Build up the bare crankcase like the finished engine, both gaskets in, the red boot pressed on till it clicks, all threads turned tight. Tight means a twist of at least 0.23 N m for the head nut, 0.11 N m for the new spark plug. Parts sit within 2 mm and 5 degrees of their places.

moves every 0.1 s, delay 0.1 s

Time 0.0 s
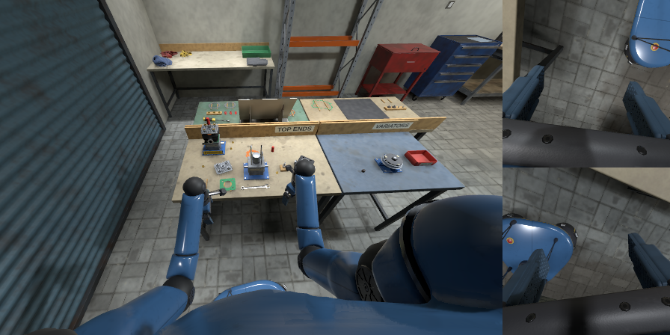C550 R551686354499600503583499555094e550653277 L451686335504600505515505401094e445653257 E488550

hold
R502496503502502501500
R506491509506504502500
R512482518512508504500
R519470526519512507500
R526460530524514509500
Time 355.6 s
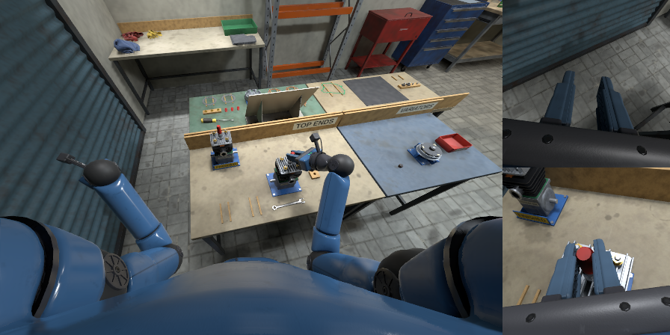C556 R542644363452558566580498560019e556653259 L356635333430562536546500589028e432652264 E500556

R500522501
R500524501
R500525501
R500527501
R501502504499500500500 L501501504
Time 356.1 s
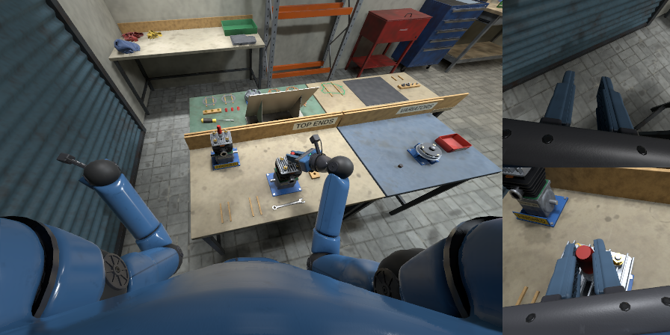C556 R542645363452556567580497560020e556654258 L356635333430562536546500589028e433652264 E500556

R501501504499500500500
hold
R501500503
hold
hold
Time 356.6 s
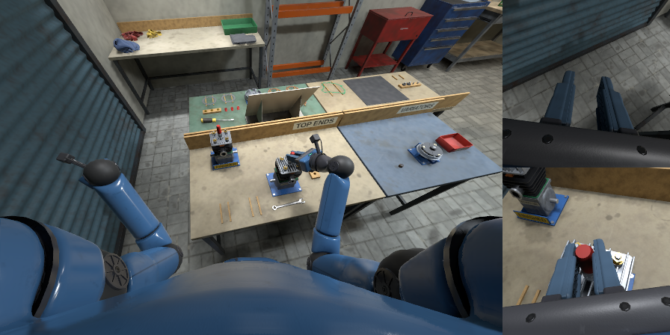C556 R542645362451557566580499560019e556653258 L356635332430562536546500589028e432652263 E500556

R501499503
R501498503
R501497503
hold
hold
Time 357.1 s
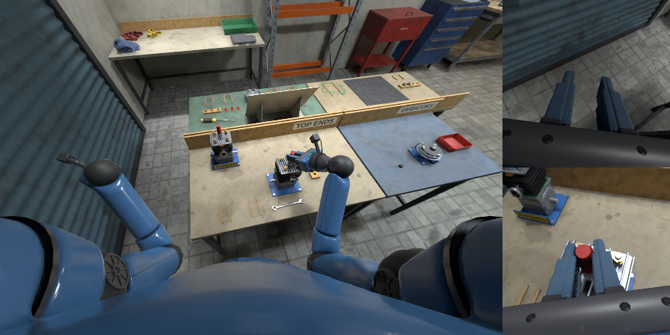C556 R542645362451558566580499560019e556653258 L356635332430562536546500589028e432652263 E500556

R500500500500500500500
hold
hold
hold
R500500501501500500517
hold
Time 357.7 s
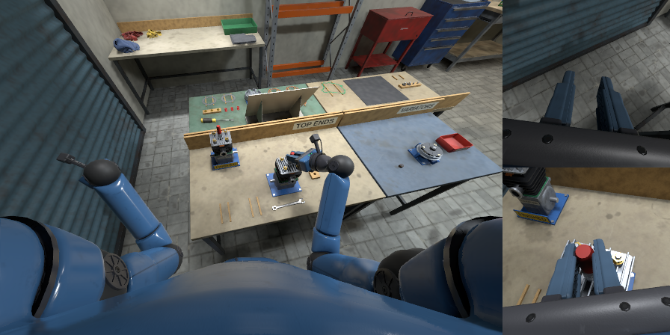C556 R542645362451558565580499560019e556653258 L356635332430562536546500589028e432652263 E500556

hold
hold
hold
hold
R502498498
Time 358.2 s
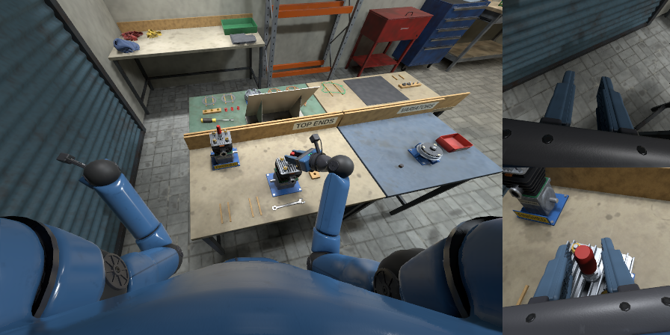C556 R542645362451558566580499560036e556653257 L356635332430562536546500589028e432652263 E500556

R505493496502500500500
R508487492
R512482485
R515479479
R518476475
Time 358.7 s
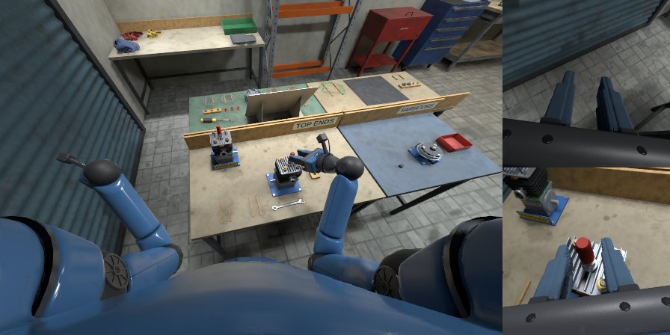C556 R546638357452557567580498560036e557653257 L356635332430562536546500589028e432652263 E500556

R520474472
R521475471
R519479474
R514485482
R508492490
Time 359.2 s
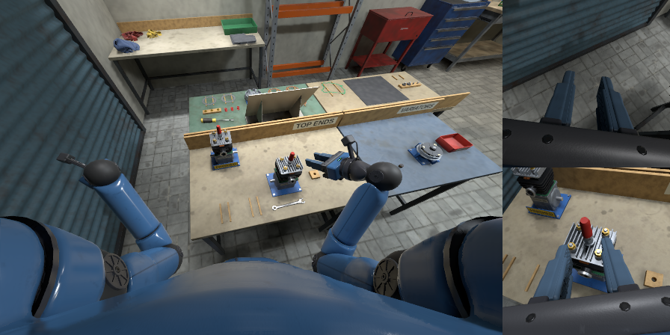C556 R556626343452556567580498560036e560653257 L356635332430562536546500589028e432652263 E500556

R503497496
hold
hold
hold
hold
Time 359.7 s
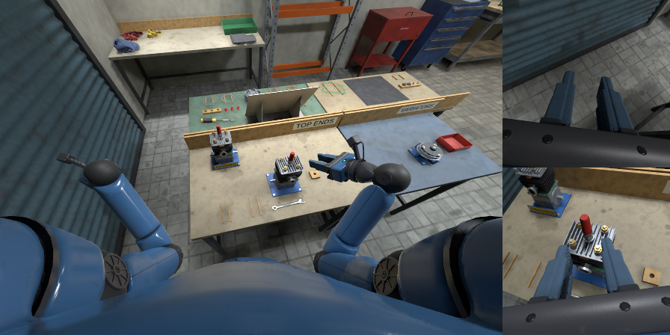C556 R558625341452557567580498560036e561653258 L356635332430562536546500589028e432652263 E500556

hold
hold
hold
R500499500
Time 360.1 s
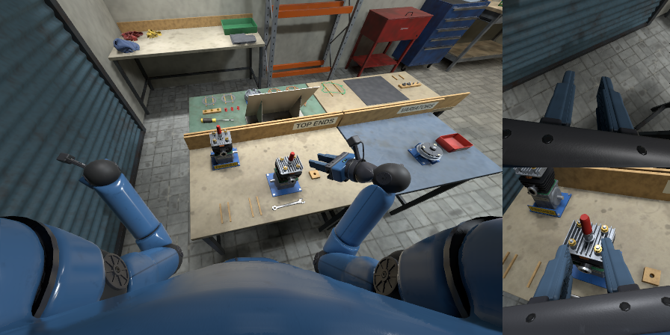C556 R558625341451557567580498560036e561653258 L356635332430562536546500589028e432652263 E500556

done
